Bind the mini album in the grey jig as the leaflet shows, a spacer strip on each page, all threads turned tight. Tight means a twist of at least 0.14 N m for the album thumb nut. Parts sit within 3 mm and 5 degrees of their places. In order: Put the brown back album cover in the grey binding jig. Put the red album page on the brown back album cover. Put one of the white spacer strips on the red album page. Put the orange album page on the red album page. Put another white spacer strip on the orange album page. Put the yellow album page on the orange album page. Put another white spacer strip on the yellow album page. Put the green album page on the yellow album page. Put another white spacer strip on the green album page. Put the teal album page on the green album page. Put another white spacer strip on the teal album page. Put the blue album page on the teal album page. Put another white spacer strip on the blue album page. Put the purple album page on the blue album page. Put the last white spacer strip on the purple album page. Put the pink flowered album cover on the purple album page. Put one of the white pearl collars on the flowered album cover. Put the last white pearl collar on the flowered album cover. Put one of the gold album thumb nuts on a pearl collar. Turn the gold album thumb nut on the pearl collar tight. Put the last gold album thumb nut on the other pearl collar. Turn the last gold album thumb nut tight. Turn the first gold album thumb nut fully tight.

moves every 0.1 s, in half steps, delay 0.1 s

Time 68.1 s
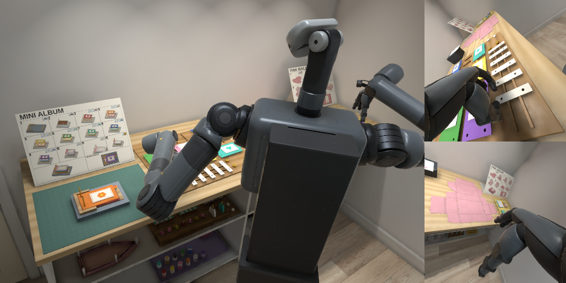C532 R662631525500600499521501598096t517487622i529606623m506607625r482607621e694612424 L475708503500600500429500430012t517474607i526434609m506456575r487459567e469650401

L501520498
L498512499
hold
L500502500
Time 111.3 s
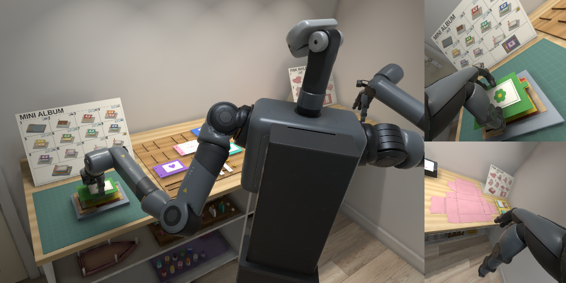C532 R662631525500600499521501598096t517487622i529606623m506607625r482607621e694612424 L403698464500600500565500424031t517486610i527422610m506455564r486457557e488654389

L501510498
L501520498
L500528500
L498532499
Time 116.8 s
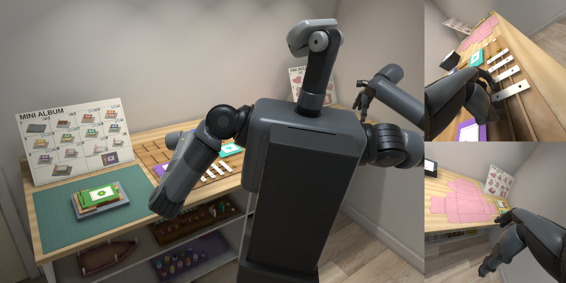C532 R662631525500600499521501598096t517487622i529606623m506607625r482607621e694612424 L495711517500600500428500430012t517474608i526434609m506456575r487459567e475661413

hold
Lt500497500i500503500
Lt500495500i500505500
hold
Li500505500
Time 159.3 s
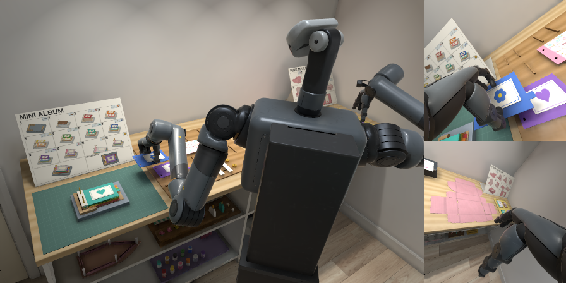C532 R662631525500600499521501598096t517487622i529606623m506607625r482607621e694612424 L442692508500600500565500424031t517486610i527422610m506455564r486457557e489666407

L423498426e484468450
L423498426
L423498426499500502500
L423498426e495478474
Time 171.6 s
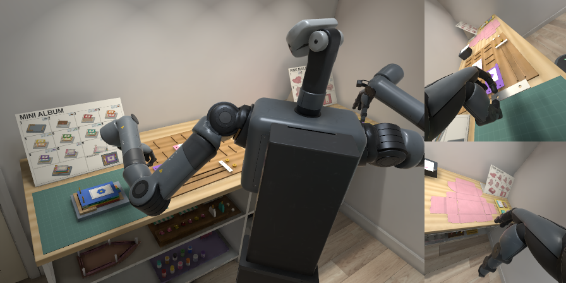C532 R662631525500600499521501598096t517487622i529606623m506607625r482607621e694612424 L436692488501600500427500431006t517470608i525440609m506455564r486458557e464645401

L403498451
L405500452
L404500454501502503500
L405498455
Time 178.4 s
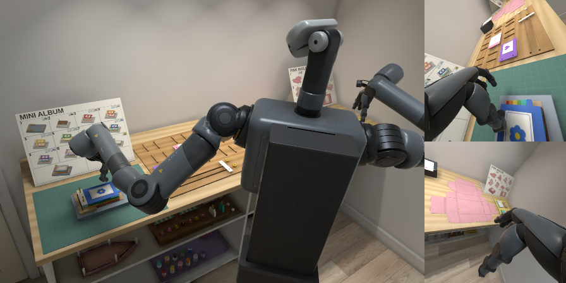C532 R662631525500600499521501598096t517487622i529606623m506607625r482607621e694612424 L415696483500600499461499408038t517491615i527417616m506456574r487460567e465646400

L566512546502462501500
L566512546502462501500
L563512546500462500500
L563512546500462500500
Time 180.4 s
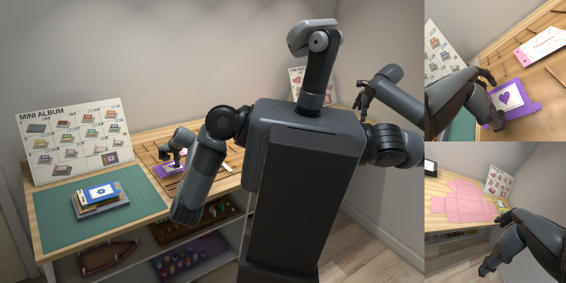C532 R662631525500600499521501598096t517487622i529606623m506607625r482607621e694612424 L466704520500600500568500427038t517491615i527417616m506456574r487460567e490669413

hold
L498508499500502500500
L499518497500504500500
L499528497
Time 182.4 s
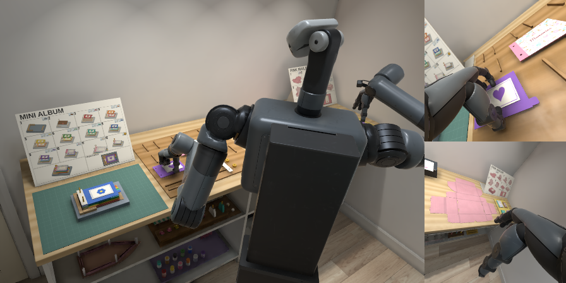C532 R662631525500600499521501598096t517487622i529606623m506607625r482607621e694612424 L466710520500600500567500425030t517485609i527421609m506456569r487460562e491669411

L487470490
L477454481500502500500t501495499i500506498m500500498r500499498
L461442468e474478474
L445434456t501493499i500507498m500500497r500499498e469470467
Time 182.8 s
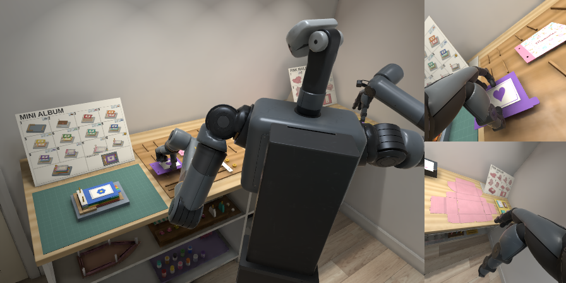C532 R662631526500600499521501598096t517487622i529606623m506607625r482607621e694612424 L462703517500600500566500425030t517486609i527422609m506456568r487459560e489667410

L432442446
L422462440m500499498r500499498
L415478435500502500500
L414488434
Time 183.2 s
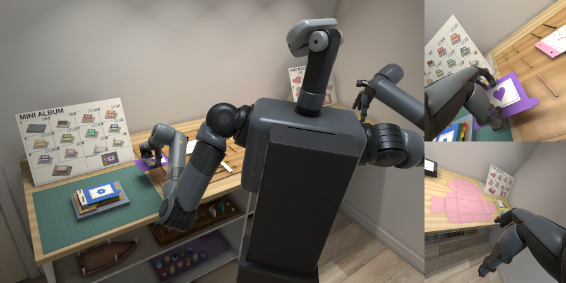C532 R662631525500600499521501598096t517487622i529606623m506607625r482607621e694612424 L447693505500600500566500425031t517486609i527422609m506455565r487458558e484660401

L413494432
L415498433e489460458
L414498434501500503500
L414498434
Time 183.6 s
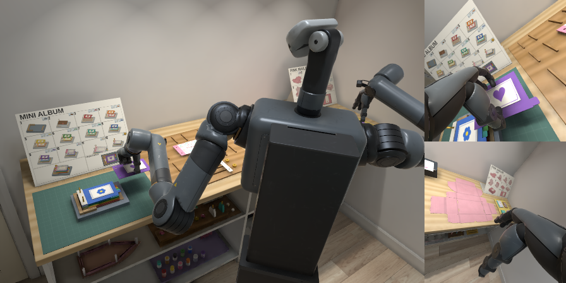C532 R662631525500600499521501598096t517487622i529606623m506607625r482607621e694612424 L428692490500600500566500425031t517486609i527422609m506455565r486457557e482652391

L413498432e501486487
L413498432e508506503
L420498439500502500500e502510508
L433500449
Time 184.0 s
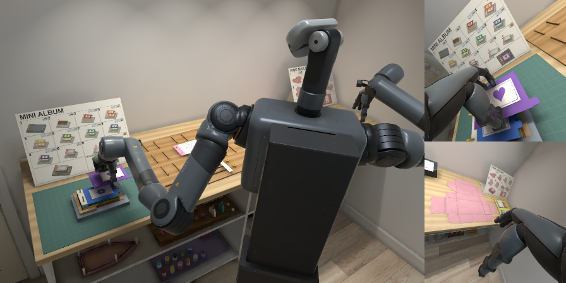C532 R662631525500600499521501598096t517487622i529606623m506607625r482607621e694612424 L409692475500600500566500425031t517486609i527422609m506455565r486457557e482648387

L449500461
L465498473
L480498483
hold
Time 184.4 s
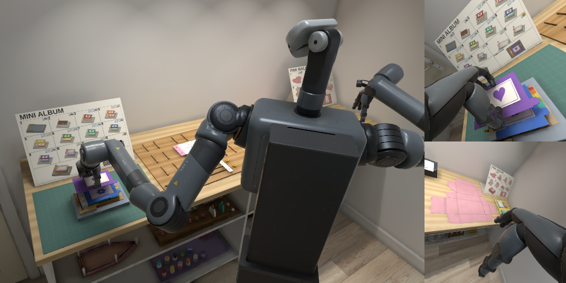C532 R661631525500600499521501598096t517487622i529606623m506607625r482607621e694612424 L398692467500600500565500424031t517486609i527422609m506455565r486457557e479647387

hold
hold
L507504497e511508502
L514508492e522518502
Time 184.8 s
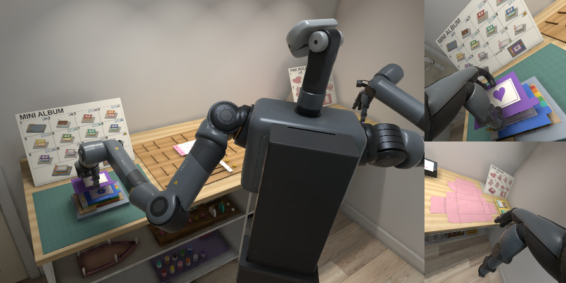C532 R662631525500600499521501598096t517487622i529606623m506607625r482607621e694612424 L398692466500600500565500424031t517486609i527422609m506455565r486457557e479646387

L522512488e532524501
L527514484e534520498
L519512488
L508508495
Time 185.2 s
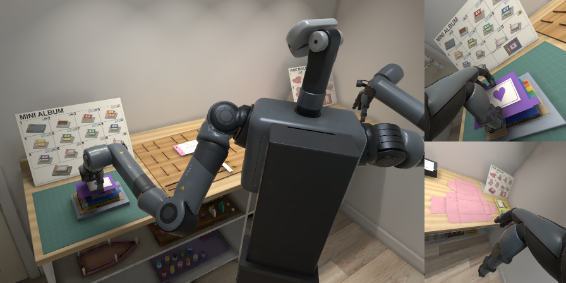C532 R662631525500600499521501598096t517487622i529606623m506607625r482607621e694612424 L403695464500600500565500424031t517486609i527422609m506455565r486457557e485650387

L499508497
L497506498
L498504499
hold
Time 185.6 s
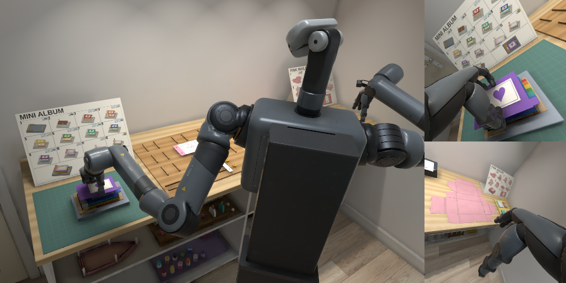C532 R661631525500600499521501598096t517487622i529606623m506607625r482607621e694612424 L403696463500600500565500424031t517486609i527422609m506455565r486457557e487651387

hold
L502502501
hold
L499502502
L499504502
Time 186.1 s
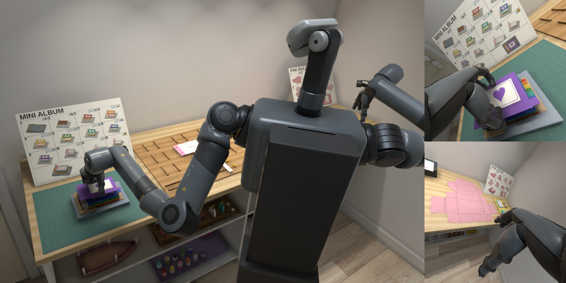C532 R662631525500600499521501598096t517487622i529606623m506607625r482607621e694612424 L403697463500600500565500424031t517486609i527422609m506455565r486457557e487651387

L500506500
L501506498
hold
L500500500
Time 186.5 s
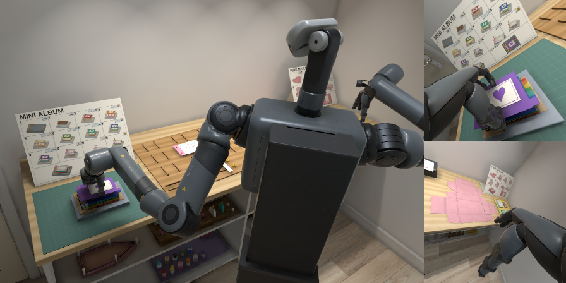C532 R662631525500600499521501598096t517487622i529606623m506607625r482607621e694612424 L403698463500600500565500424031t517486609i527422609m506455565r486457557e487651387

hold
L500500500
L500510500
L500520500
L500520500
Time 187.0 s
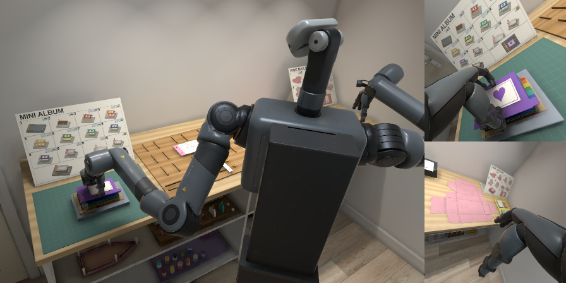C532 R662631525500600499521501598096t517487622i529606623m506607625r482607621e694612424 L403699463500600500565500424031t517486609i527422609m506455565r486457557e487652387

L498514499t500495499i500505499m500500499r500500499
L498508499t500498500i500502500r500500499
Lt500501501i500500501m500500501r500500501
Lt500502502i500498502m500500501r500500501
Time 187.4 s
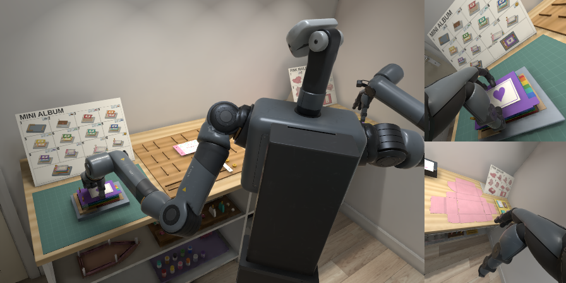C532 R662631525500600499521501598096t517487622i529606623m506607625r482607621e694612424 L403702463500600500565500424031t517486609i527421610m506455564r486457557e487653388

Li500498503
Lt500502502
Lt500502502i500499502
Lt500502502i500498501
Lt500502502i500498501
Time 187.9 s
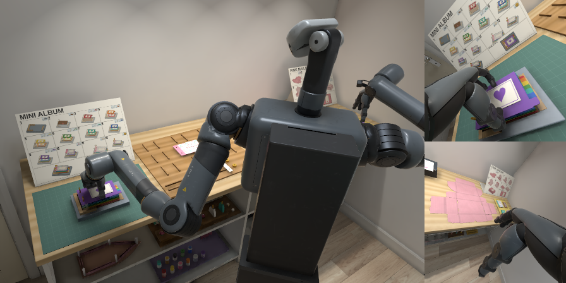C532 R662631525500600499521501598096t517487622i529606623m506607625r482607621e694612424 L403702463500600500565500424033t517487611i527420613m506455565r486457557e487652388

Lt500502502i500498501
Li500498501
L503504499t500503502
L508492503
L518480509500502500500t500500497i500502497m500501510r500502509
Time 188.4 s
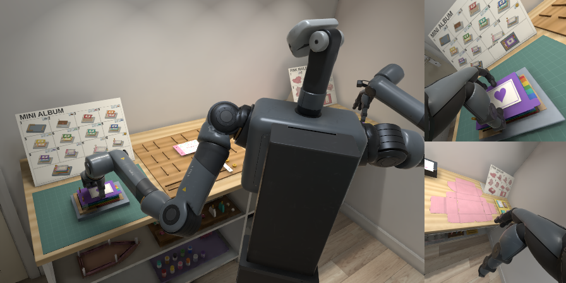C532 R662631525500600499521501598096t517487622i529606623m506607625r482607621e694612424 L403701463500600500565500424034t517487613i527418614m506455565r486457557e487652388

L537476523500510500500t500492494i499509495
L559480534500520500500t500489495i499512496
L577490546500528500500t500490497i499511498
L588500552500530500500t500495499i499505500
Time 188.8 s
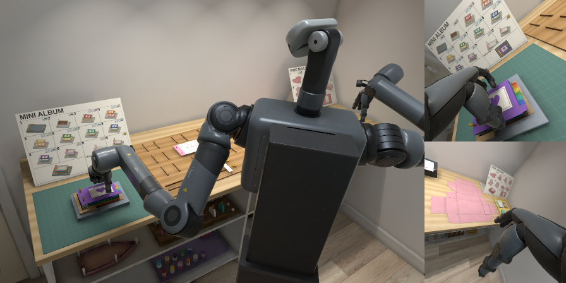C532 R661631525500600499521501598096t517487622i529606623m506607625r482607621e694612424 L411697468500600500559500419025t517482609i526426609m506456574r487459566e489652386

L593508555498530499500i499504500
L593510555499530497500
L593510555501530498500t500499500
L594510554500530500500t500497500
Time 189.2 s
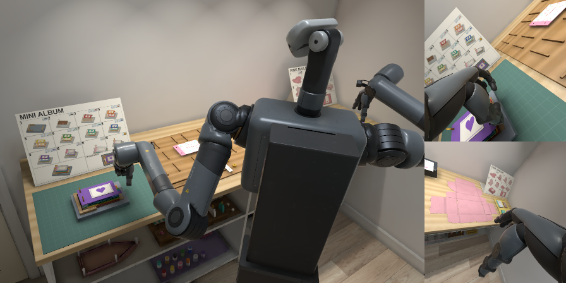C532 R662631525500600499521501598096t517487622i529606623m506607625r482607621e694612424 L433698482500600500537500407016t517477608i526433609m506456575r487459566e493653386

L594508554501530498500t500501500i500501500
L593508555501532498500t501498499i500504499m500500499r500500499e482502510
L592508557498530499500t500500499i500501500m500500501r500501500e468496510
L593510555498530499500t500497499i500502499m500500499
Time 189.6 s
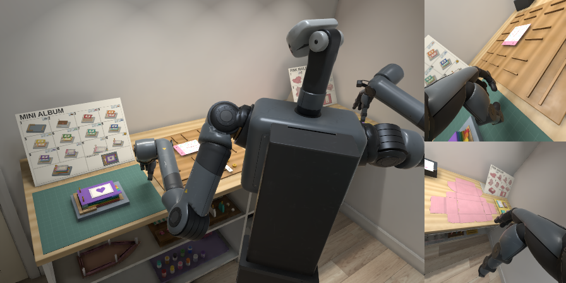C532 R662631525500600499521501598096t517487622i529606623m506607625r482607621e694612424 L451699492499600500517500401014t517476608i526435609m506456575r487459566e492654387

L591510554501530498500t500499500i500498500m500500501r500500501
L591510554501530498500t500499501
L594508557501530498500
L594508557501530498500
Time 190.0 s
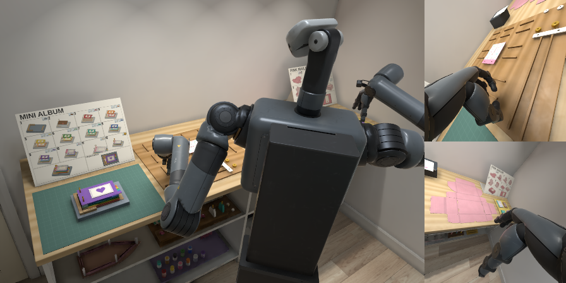C532 R662631525500600499521501598096t517487622i529606623m506607625r482607621e694612424 L474701506500600500491500400012t517473607i526434609m506456575r487460567e485658396

L591508554500530500500
L591508554498530499500
L592508557499530497500
L592508557501530498500
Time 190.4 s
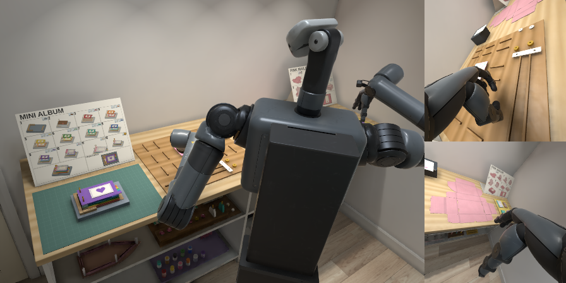C532 R662631525500600499521501598096t517487622i529606623m506607625r482607621e694612424 L492703517499600499471499404012t517473608i526434609m506456575r487460567e482662406

L593508555501530498500e499528577
L592508553501530498500e504526580
L581506548501530498500e503516575
L567504540500530500500
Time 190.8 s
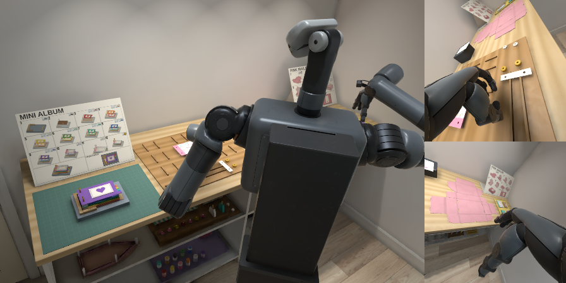C532 R662631525500600499521501598096t517487622i529606623m506607625r482607621e694612424 L513704529500600500450500413012t517473608i526434609m506456575r487460567e481668423

L549502531501530498500
L534502521501528498500
L517500511501516498500
hold
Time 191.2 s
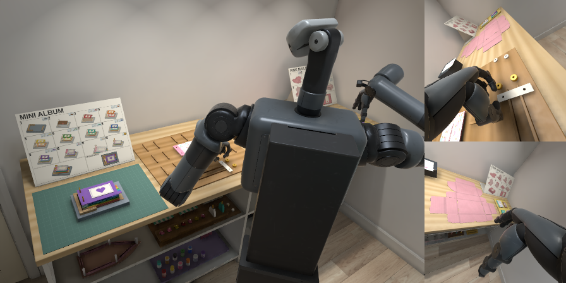C532 R662631526500600499521501598096t517487622i529606623m506607625r482607621e694612424 L524705537499600500432500427012t517473608i526434609m506456575r487460567e479669436

hold
L498500499500500500500
L498502499
L501508498500502500500
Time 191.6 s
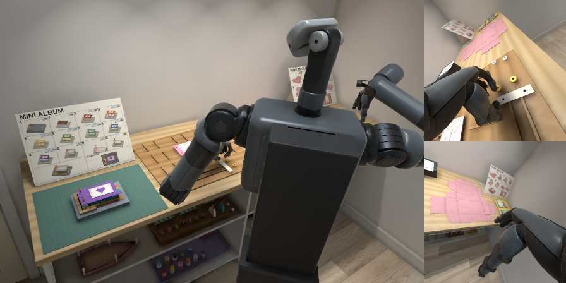C532 R662631525500600499521501598096t517487622i529606623m506607625r482607621e694612424 L525705537500600500430500428012t517473608i526434609m506456575r487460567e479669437

L502514497500504500500
L501522498500504500500
L501526498
L501520498
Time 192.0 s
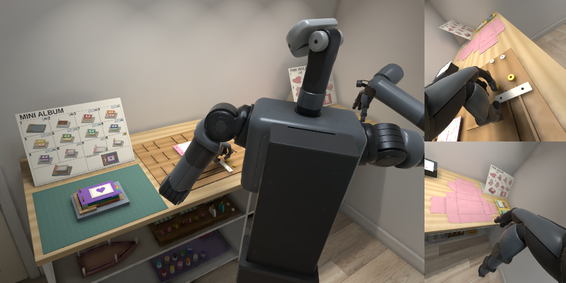C532 R662631525500600499521501598096t517487622i529606623m506607625r482607621e694612424 L525708537500600500429500430012t517473608i526434609m506456575r487460567e479668436

L500512500
L500504500500502500500
L500502500
hold
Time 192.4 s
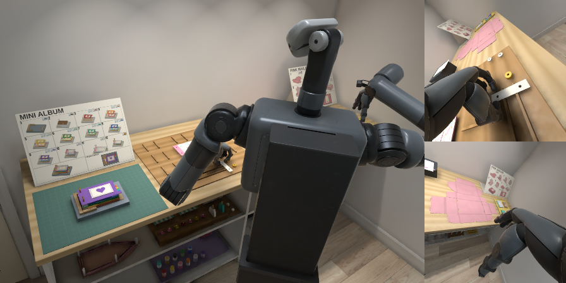C532 R662631525500600499521501598096t517487622i529606623m506607625r482607621e694612424 L525711536500600500428500431012t517473608i526434608m506456575r487460567e479669436

Lt500497500i500502501
Lt500495500i500504501
Li500504501
Li500505500
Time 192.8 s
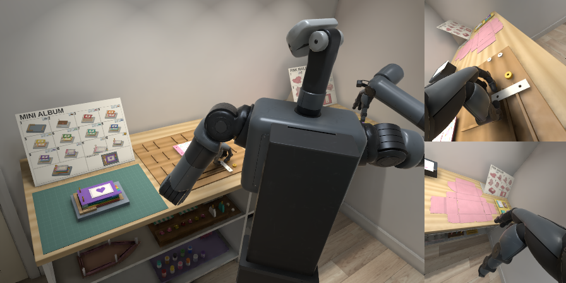C532 R662631525500600499521501598096t517487622i529606623m506607625r482607621e694612424 L525711536500600500428500431009t517471608i525436609m506456575r487460567e479669436

Li500505500
Lt500501500i500503500
Lt500501499i500502499m500500499r500500499
Lt501498498i500504497m500500497r500500497
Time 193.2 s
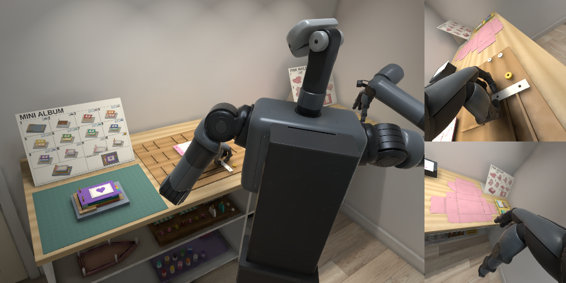C532 R662631525500600499521501598096t517487622i529606623m506607625r482607621e694612424 L525711536500600500428500431006t517470608i525440610m506456575r487460567e479669436

Lt501495497i500505497
Lm500500497r500500497
Lt501493498i500506498m500500497r500500497
Lm500500497r500500497
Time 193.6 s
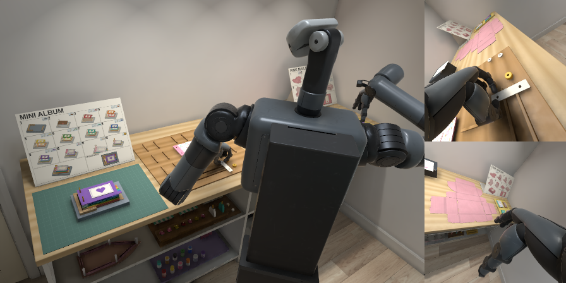C532 R662631525500600499521501598096t517487622i529606623m506607625r482607621e694612424 L525711536500600500428500431006t517470607i525440609m506456572r487460564e479669436

Lm500500497r500500497
L498502499m500500497r500500497
L495492497
L492478495m500500497r500499497
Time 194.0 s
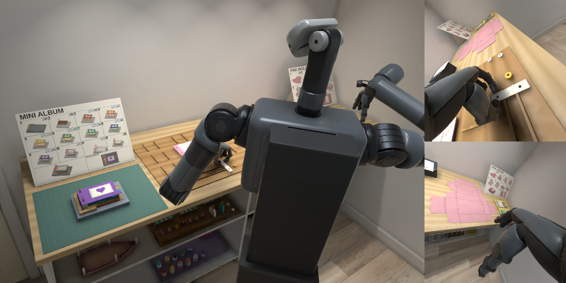C532 R662631525500600499521501598096t517487622i529606623m506607625r482607621e694612424 L525711536500600500428500431006t517470608i525440609m506456568r487460560e479669436

L480462490
L466450483m500500497
L449438473r500499499
L433434463e468478464
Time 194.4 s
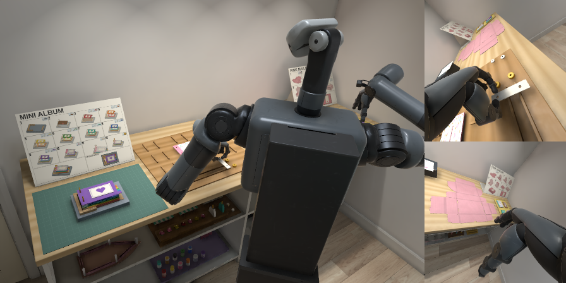C532 R662631526500600499521501598096t517487622i529606623m506607625r482607621e694612424 L521703534500600500428500431006t517470608i525440610m506456565r487459557e476667434

L420450457e473476453
L411468454
L408484452
L406494451499502502500
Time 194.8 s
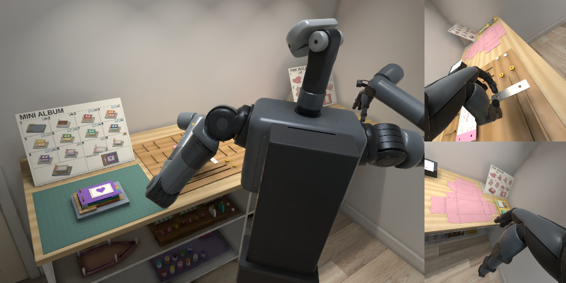C532 R662631525500600499521501598096t517487622i529606623m506607625r482607621e694612424 L504692525500600500428500430006t517470608i525440610m506456564r486458557e470661424

L406498451
L406498451
L404498450
L404500450
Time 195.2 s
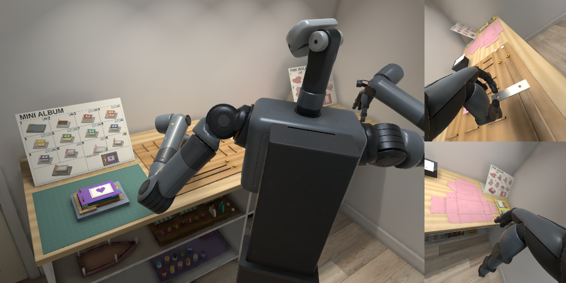C532 R662631525500600499521501598096t517487622i529606623m506607625r482607621e694612424 L483692514500600500428500431006t517470608i525440610m506456564r486458557e467655411

L406500451500502500500
L405500452
L403498451
L404498450
